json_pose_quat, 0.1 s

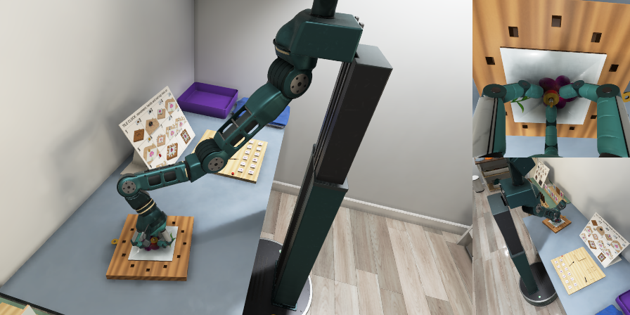R 416 306 27, 0 0 -100, 98 -22 0, 30, tips 0 -23 137, 20 12 136, -20 12 137. Base. Camera 88 841 857, 12 -79 -60, -97 -21 9
{"arm": {"position": [0.416, 0.306, 0.027], "rotation": [0.000, 0.781, 0.624, 0.002], "gripper": 0.030, "thumb": [0.000, -0.023, 0.137], "index": [0.020, 0.012, 0.136], "middle": [-0.020, 0.012, 0.137]}, "base": [0.000, 0.000, 0.000]}

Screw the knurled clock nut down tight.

{"arm": {"position": [0.416, 0.307, 0.027], "rotation": [0.001, 0.783, 0.622, 0.002], "gripper": 0.026, "thumb": [0.000, -0.020, 0.137], "index": [0.018, 0.011, 0.136], "middle": [-0.017, 0.010, 0.137]}}
